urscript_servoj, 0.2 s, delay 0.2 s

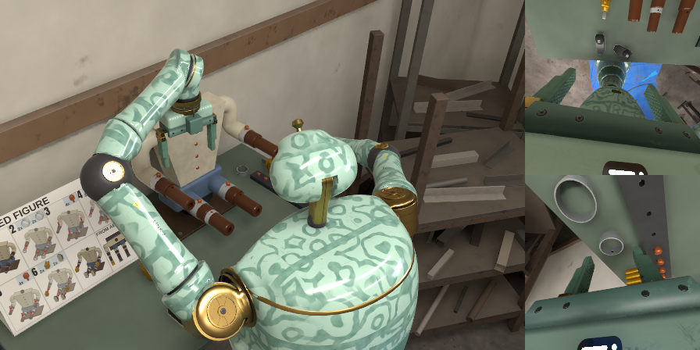R joints 77 47 -94 53 97 -59 31, 614 -471 54, 34 -9 -94, 9 99 -7, 62. L joints 139 20 -96 83 -97 131 -163, 403 83 512, 0 0 -100, 0 -100 0, 110. Torso joints 389. Base. Camera -539 577 1268, 63 -47 -61, -59 -81 2
servoj([1.3509, 0.8236, -1.6425, 0.9216, 1.6973, -1.0340, 0.5407]) # right
rq_move(112) # right
servoj([2.4299, 0.3569, -1.6804, 1.4462, -1.6981, 2.2931, -2.8375]) # left
rq_move(0) # left
set_torso([0.389])
set_base([0.000, 0.000, 0.0000])

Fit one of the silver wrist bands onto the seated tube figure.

servoj([1.3422, 0.8133, -1.6349, 0.8980, 1.7084, -1.0326, 0.7012]) # right
set_base([0.000, 0.000, 0.0002])
